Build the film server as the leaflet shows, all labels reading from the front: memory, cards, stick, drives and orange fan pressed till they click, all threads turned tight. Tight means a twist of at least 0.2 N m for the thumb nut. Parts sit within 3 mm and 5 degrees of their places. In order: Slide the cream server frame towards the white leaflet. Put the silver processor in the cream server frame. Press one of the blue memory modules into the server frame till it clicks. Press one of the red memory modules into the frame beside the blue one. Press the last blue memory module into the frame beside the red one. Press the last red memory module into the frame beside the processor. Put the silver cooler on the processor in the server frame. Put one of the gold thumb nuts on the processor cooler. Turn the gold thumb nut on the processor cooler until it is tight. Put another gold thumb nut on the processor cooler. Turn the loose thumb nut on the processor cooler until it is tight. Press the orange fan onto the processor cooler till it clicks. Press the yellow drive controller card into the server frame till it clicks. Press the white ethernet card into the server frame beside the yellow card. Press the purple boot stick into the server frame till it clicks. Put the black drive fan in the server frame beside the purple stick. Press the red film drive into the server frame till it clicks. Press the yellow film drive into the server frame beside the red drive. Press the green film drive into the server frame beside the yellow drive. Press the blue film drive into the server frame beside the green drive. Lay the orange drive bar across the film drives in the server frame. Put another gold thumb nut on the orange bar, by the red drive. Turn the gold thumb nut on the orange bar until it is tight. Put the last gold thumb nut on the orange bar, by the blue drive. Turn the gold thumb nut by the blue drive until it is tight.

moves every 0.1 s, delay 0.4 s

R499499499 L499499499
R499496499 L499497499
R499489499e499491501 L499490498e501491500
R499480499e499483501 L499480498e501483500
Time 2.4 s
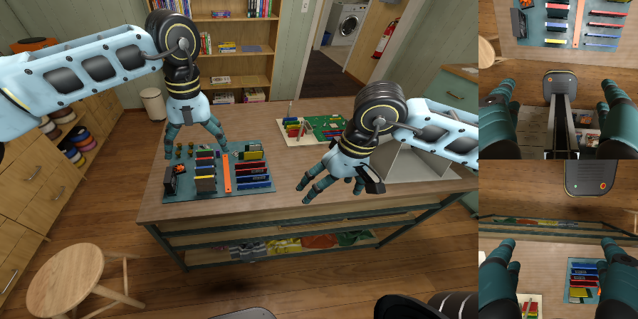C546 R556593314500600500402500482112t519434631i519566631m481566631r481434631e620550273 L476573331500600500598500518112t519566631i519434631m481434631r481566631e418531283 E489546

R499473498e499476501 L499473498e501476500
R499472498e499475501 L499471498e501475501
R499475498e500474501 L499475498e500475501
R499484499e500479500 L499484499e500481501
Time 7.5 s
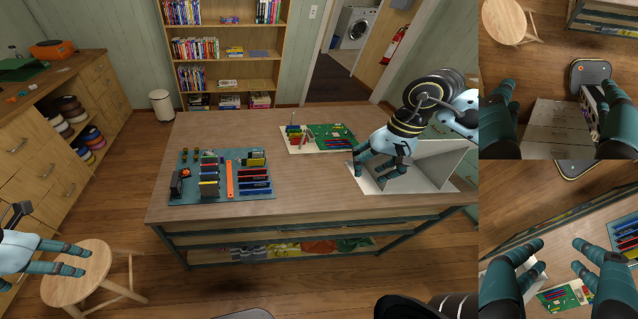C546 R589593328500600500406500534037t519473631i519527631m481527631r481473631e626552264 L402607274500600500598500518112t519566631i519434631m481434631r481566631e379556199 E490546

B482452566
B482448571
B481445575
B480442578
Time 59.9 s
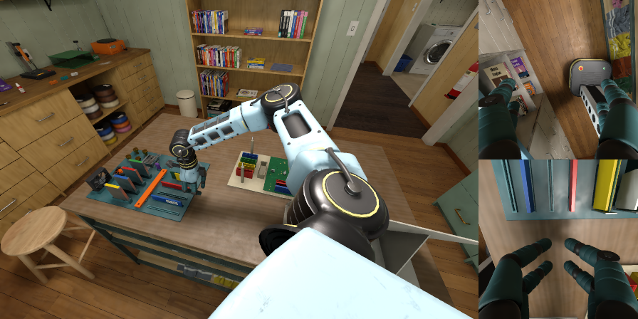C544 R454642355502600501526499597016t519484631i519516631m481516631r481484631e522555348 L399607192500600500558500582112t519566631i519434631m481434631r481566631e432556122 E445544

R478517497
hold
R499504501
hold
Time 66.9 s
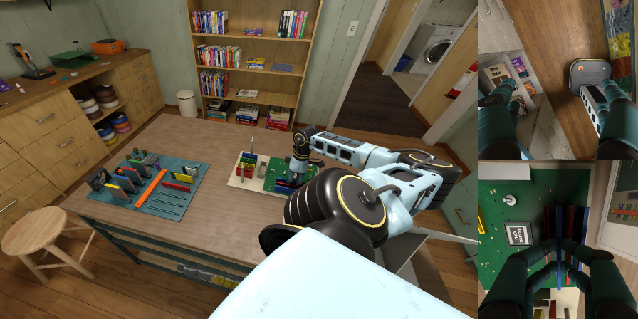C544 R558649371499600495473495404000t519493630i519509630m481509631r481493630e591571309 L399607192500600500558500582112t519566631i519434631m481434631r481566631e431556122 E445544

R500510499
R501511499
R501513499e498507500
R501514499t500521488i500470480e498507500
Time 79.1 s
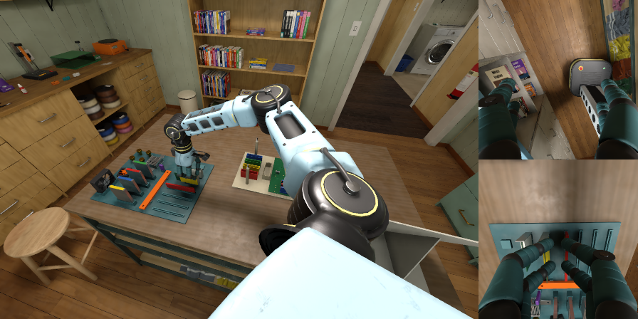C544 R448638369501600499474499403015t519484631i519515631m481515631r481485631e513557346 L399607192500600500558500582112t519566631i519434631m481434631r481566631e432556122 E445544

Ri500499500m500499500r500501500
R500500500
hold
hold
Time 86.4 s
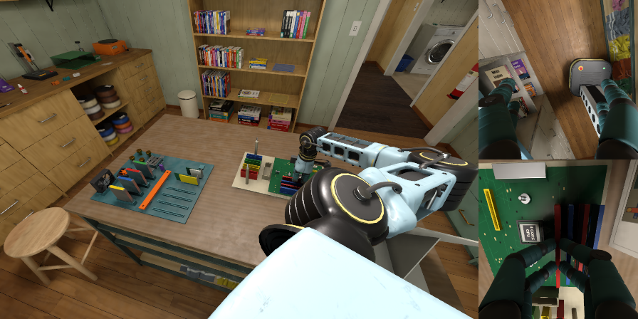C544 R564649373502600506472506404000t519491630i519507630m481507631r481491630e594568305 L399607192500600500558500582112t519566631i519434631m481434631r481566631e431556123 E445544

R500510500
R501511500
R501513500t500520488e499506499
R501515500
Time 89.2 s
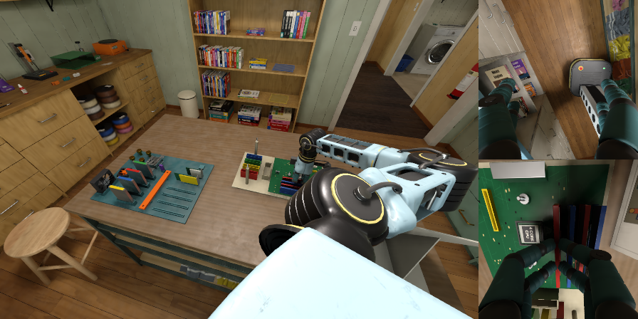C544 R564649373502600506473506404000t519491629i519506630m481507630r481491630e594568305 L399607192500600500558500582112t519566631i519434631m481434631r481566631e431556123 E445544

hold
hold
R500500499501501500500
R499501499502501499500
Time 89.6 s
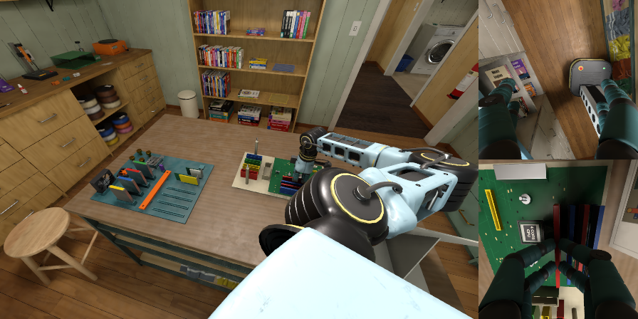C544 R564648373502600506473506404000t519491629i519506630m481507630r481491630e594568304 L399607192500600500558500582112t519566631i519434631m481434631r481566631e431556123 E445544

R499502499502501499500
R499504499
R500505500
R500506500
R500507500
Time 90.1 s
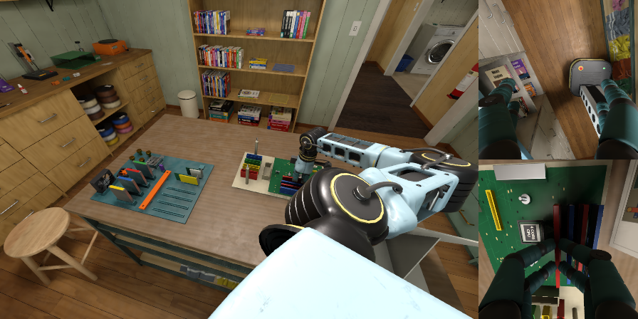C544 R564648373502600507472508404000t519491629i519506630m481507630r481491630e594568304 L399607192500600500558500582112t519566631i519434631m481434631r481566631e431556123 E445544

R500507500
R500508500
R501510500
R501511500
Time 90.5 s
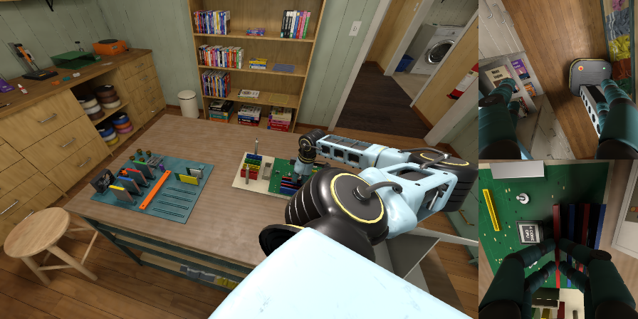C544 R564650373503600508472508404000t519491629i519506630m481507630r481491630e594568305 L399607192500600500558500582112t519566631i519434631m481434631r481566631e431557123 E445544

R501513500
R501514500
R501516500
R501517501
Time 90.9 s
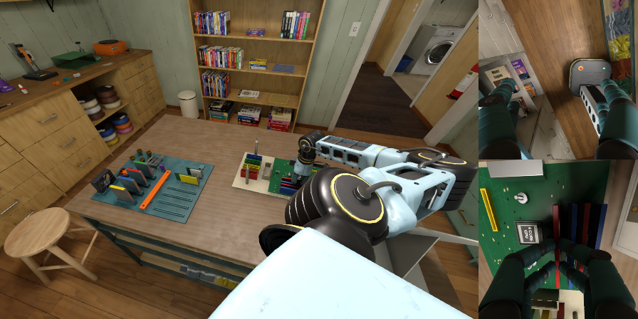C544 R564651374502600508472508404000t519490629i519506630m481506630r481491630e594568306 L399608192500600500558500582112t519566631i519434631m481434631r481566631e431557123 E445544

R501502503500500500500
R501502502
hold
hold
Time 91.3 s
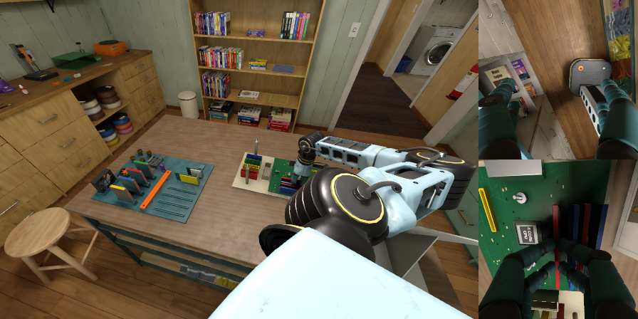C544 R564651374502600508472509404000t519490630i519506629m481506629r481490630e594568307 L399608192500600501558500582112t519566631i519434631m481434631r481566631e431557124 E445544

hold
hold
R500502501500501498500
Rt500516492i500477486m500477486r500524486
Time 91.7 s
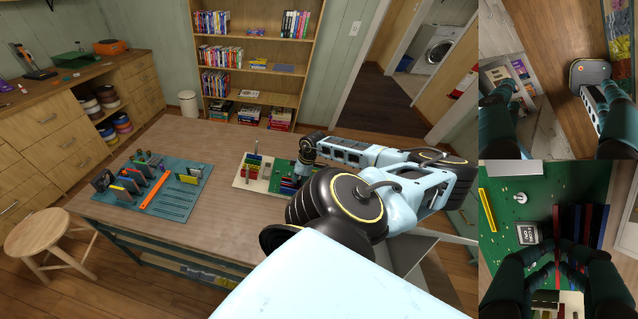C544 R564651373501600508472508404000t519490630i519506630m481506629r481490630e594567305 L399607192500600500558500582112t519566631i519434631m481434631r481566631e431556123 E445544

R500502502t500506498i500492496m500492496r500509496
Rt500499500i500501500m500501500r500499500
Rt500498500i500502500m500501500r500498500
hold
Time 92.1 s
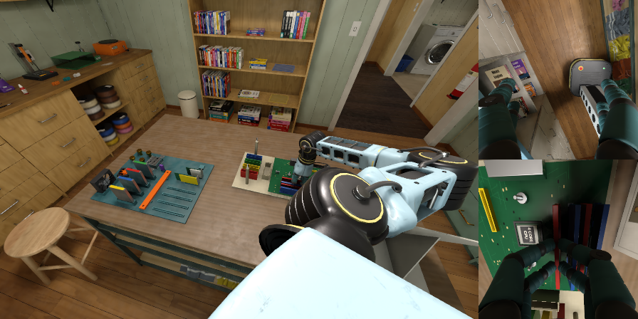C544 R564651373502600508471508405000t519490630i519506630m481506630r481490630e594567305 L399607192500600500558500582112t519566631i519434631m481434631r481566631e431557123 E445544

hold
R500499500t500495500i500509501m500508501r500495500
R498486500t500479500i500525501m500525501r500480500
R493471502t500469500i500541499m500541499r500470500e502496497
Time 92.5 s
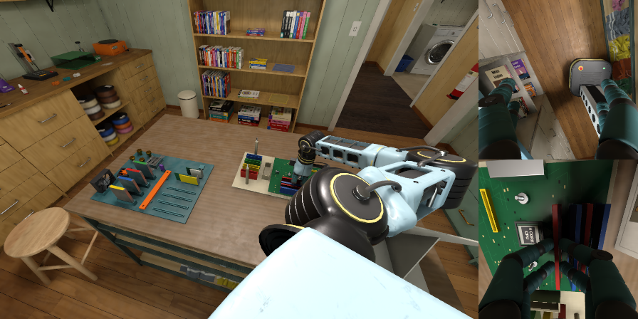C544 R564651374503600508471509405005t519487630i519508630m481508630r481488630e593567306 L399607192500600500558500582112t519566631i519434631m481434631r481566631e431556123 E445544

R473463506499501500500t500478500i500543497m500542497r500476500e497495509
R452463511498502500500t500490500i500536495m500536495r500486500e489496525
R436465516498503501500i500507500m500507500e480496540
R429467520498503501500i500492502m500493502e474494546
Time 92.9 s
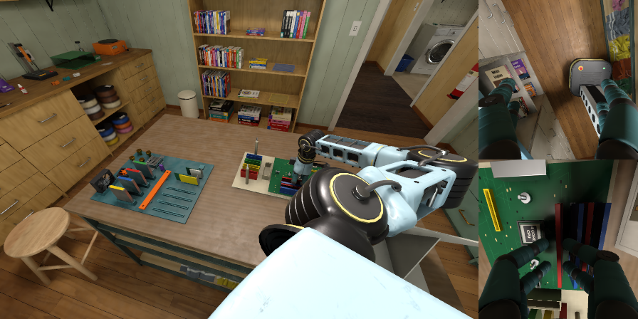C544 R563647374503600508471509405040t519468631i519525630m481525631r481472631e594566305 L399607192500600500558500582112t519566631i519434631m481434631r481566631e431556122 E445544

R428468521498503501500i500488503m500488503e468491549
R428469520498503501500i500492502e462487550
R427474520498503501500e456482550
R426481520498503501500
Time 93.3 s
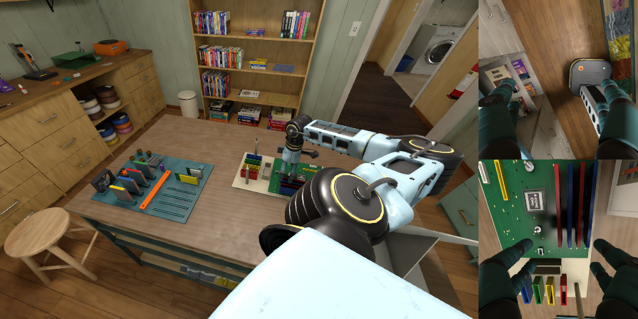C544 R545636379503600506468507405076t519458631i519550629m481550629r481458631e589565316 L399607192500600500558500582112t519566631i519434631m481434631r481566631e431556123 E445544

R425494520498503501500
R426508519498503501500
R431525518498503501500
R438537517
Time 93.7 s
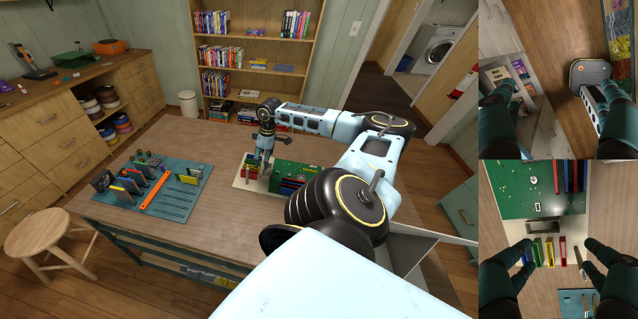C544 R521627386502600503465504406068t519458631i519543631m481543631r481458631e575560333 L399607192500600500558500582112t519566631i519434631m481434631r481566631e431556122 E445544

R449539514500502501500e434500519
R461533511500501501500
R477521506
hold
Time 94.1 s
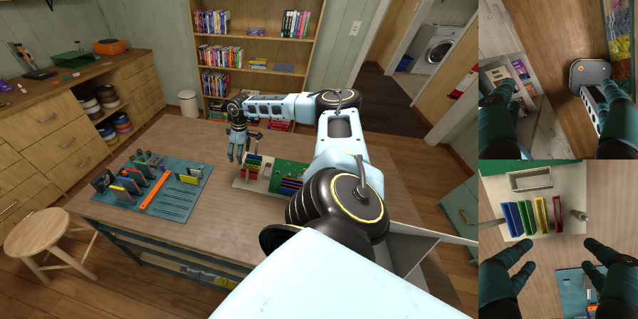C544 R497633392502600500462501408068t519458631i519542631m481543631r481458631e552554345 L399607192500600500558500582112t519566631i519434631m481434631r481566631e432556122 E445544

hold
hold
hold
hold
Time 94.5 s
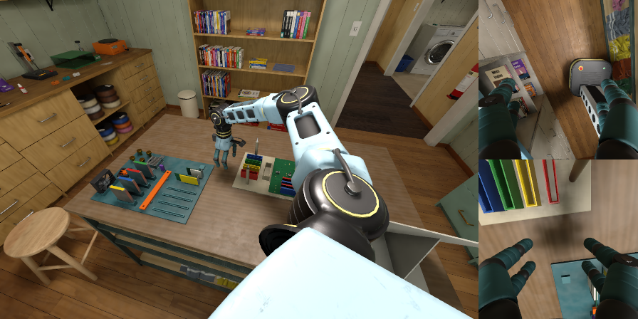C544 R487642395502600499461500408068t519458631i519542631m481543631r481458631e538556348 L399608191500600500558500582112t519566631i519434631m481434631r481566631e432556122 E445544

hold
hold
R502500499 L501500499
hold
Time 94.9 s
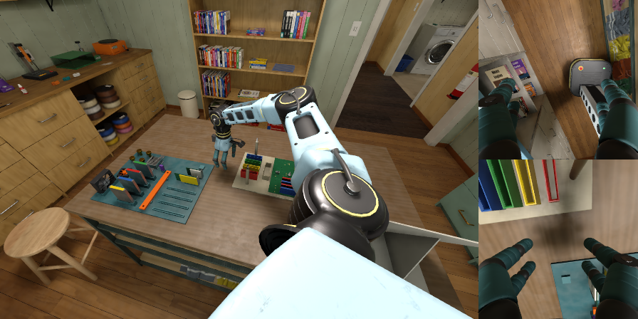C544 R487642395502600500461500408068t519458631i519542631m481543631r481458631e537556348 L399608192500600500558500582112t519566631i519434631m481434631r481566631e432556122 E445544

hold
R502499500
hold
hold
hold
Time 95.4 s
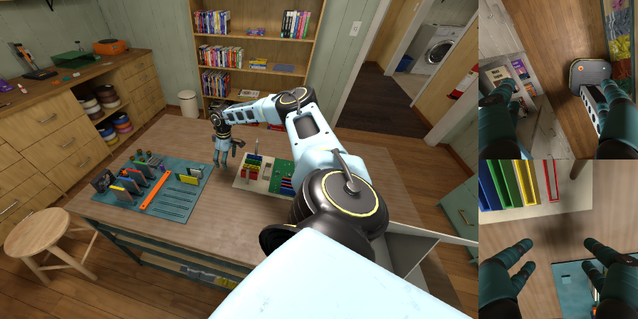C544 R487642395502600500461500408068t519458631i519542631m481543631r481458631e538556348 L399608192500600500558500582112t519566631i519434631m481434631r481566631e432556122 E445544

B503501501
B513503505
R499500499 B527507511
B539511515
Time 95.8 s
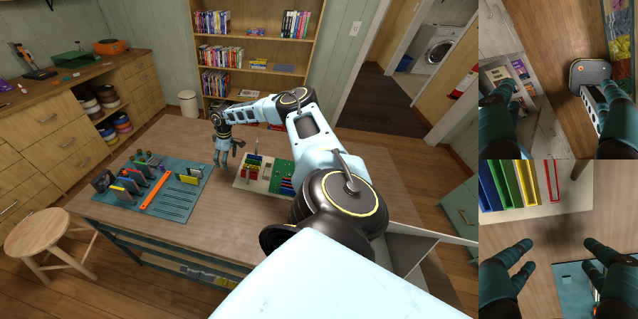C544 R487642395502600500461500408068t519458631i519542631m481543631r481458631e538556348 L399608192500600500558500582112t519566631i519434631m481434631r481566631e432556122 E445544

B546513518
B547513518
B543511517
B534509513
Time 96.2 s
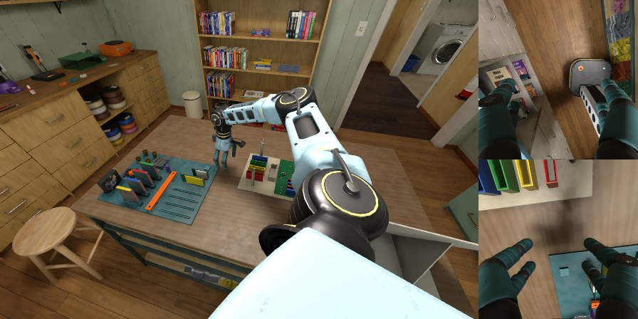C544 R486642396501600500461500408068t519458631i519542631m481543631r481458631e535556349 L398607192499600500558500582112t519566631i519434631m481434631r481566631e429557123 E445544

B521506509
B510502504
B510501504
B521503508
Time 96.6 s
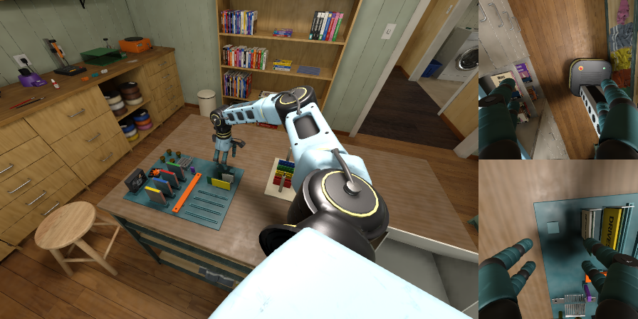C544 R488642395502600500461500408068t519458631i519542631m481543631r481458631e540555347 L400608191500600500558500582112t519566631i519434631m481434631r481566631e434556121 E445544

B534506514
B544508517
B548509519
B546509518
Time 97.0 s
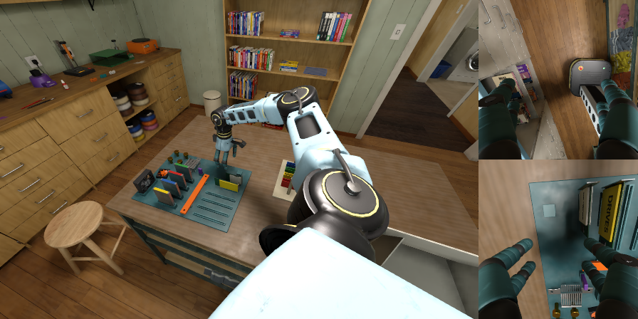C544 R486641396501600500461500408068t519458631i519542631m481543631r481458631e535556349 L398607192499600501558500582112t519566631i519434631m481434631r481566631e429557123 E445544

B539507515
B527505511
B513502506
hold
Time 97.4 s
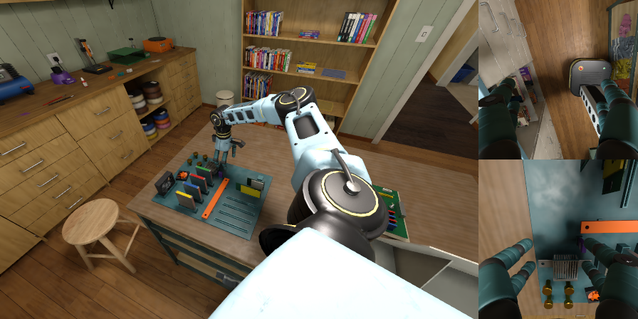C544 R488643395502600499461500408068t519458631i519542631m481543631r481458631e539556347 L399608191500600500558500582112t519566631i519434631m481434631r481566631e433556121 E445544

hold
hold
hold
hold
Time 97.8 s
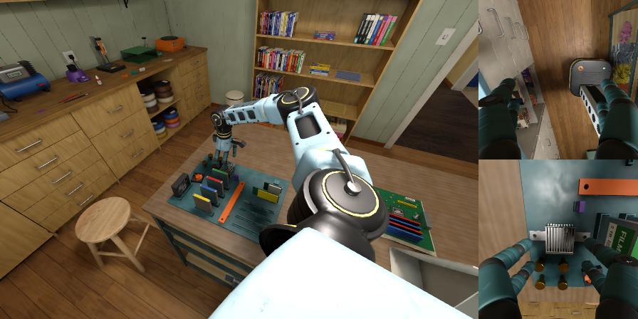C544 R488642395502600500461500408068t519458631i519542631m481543631r481458631e540555347 L400608191500600500558500582112t519566631i519434631m481434631r481566631e434557121 E445544

hold
hold
hold
R502511497500500501500
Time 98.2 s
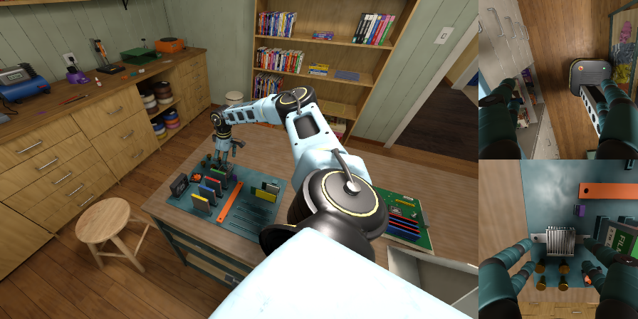C544 R487642395502600500461500408068t519458631i519542631m481543631r481458631e538556348 L399608192500600500558500582112t519566631i519434631m481434631r481566631e432556122 E445544

R501521496500500502500
R501520496
R501511497
R501503498
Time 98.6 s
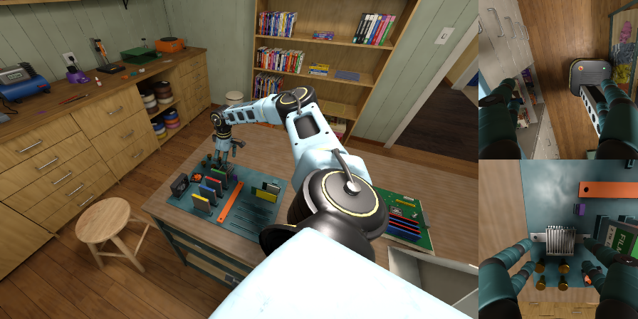C544 R487643395501600500461500408068t519458631i519542631m481543631r481458631e537556348 L399608192500600500558500582112t519566631i519434631m481434631r481566631e432557122 E445544

hold
hold
hold
hold
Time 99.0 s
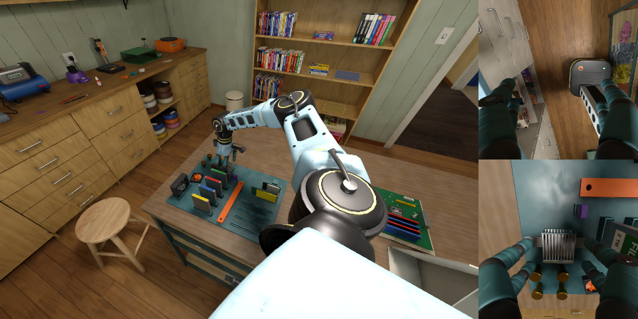C544 R487648394500600500461500408068t519458631i519542631m481543631r481458631e537558348 L399608191500600500558500582112t519566631i519434631m481434631r481566631e432556122 E445544

hold
R500499499
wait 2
R499506499501502500500
R499514499501504500500
R499519499
R500519500
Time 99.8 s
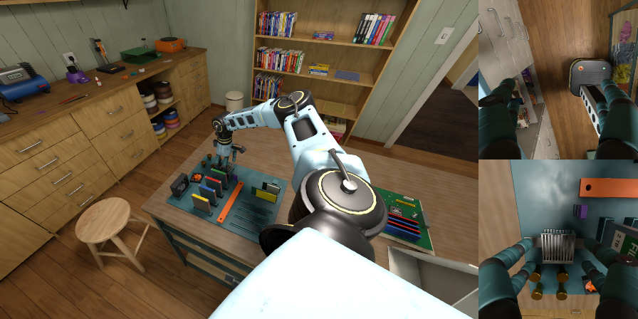C544 R487648394500600500461500408068t519458631i519542631m481543631r481458631e537558348 L399608192500600500558500582112t519566631i519434631m481434631r481566631e432556122 E445544

R500514499500501500500
hold
hold
Rt500505500i500495500m500495500r500505500
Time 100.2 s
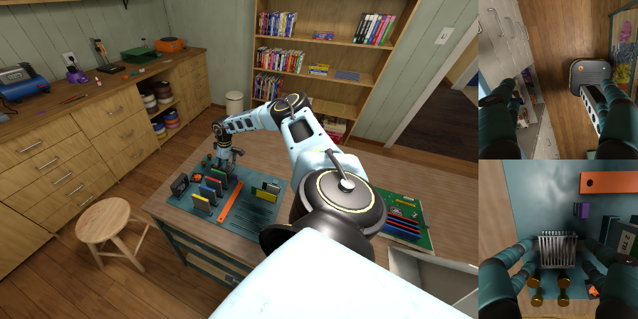C544 R487654394500600500458500409068t519458631i519542631m481543631r481458631e535560348 L399608192500600500558500582112t519566631i519434631m481434631r481566631e432556122 E445544

hold
Rt500505500i500495500m500495500r500505500
Rt500505500i500495500m500495500r500505500
Rt500505500i500495500m500495500r500505500
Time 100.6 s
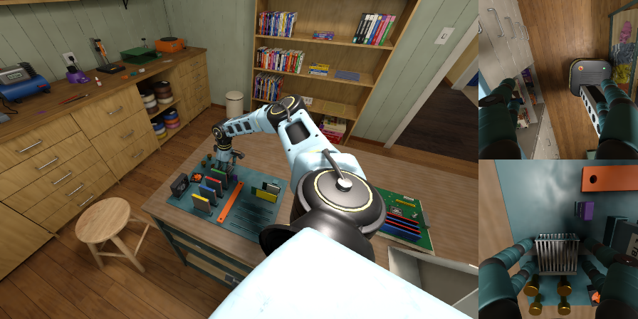C544 R487655394500600500457500410066t519459631i519541631m481542631r481459631e534561348 L399608191500600500558500582112t519566631i519434631m481434631r481566631e432556122 E445544

Rt500500501i500495500m500495500r500505500
Rt500499500i500499500m500495500r500505500
Rt500505499i500493499m500493499r500507499
Rt500515497i500480496m500480496r500520496
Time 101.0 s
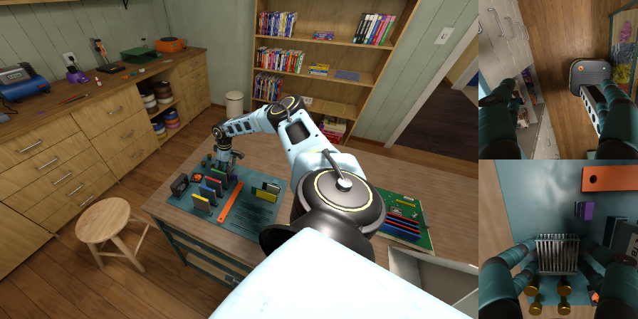C544 R487655394500600500457500410054t519465631i519536631m481536631r481465631e534561348 L399608191500600500558500582112t519566631i519434631m481434631r481566631e432556122 E445544

Rt500522494i500468490m500468490r500532490
Rt500522494i500466489m500466489r500534489
hold
Rt500521495
Ri500466489
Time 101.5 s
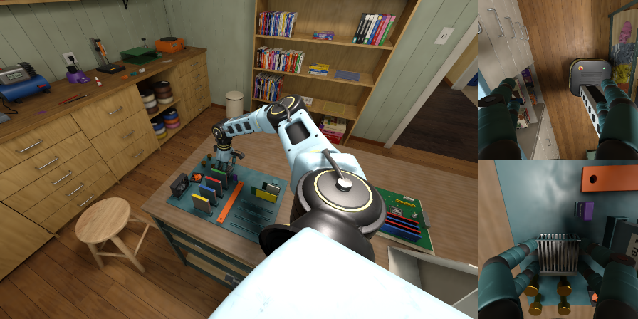C544 R487656394500600500457500410051t519467631i519534631m481534631r481467631e534561348 L399608191500600500558500582112t519566631i519434631m481434631r481566631e432556122 E445544

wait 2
R502483499
R507467498500502500500
R522454496500506501500
R541453492500512500500
R561466488500517500500
R573482486499521500500
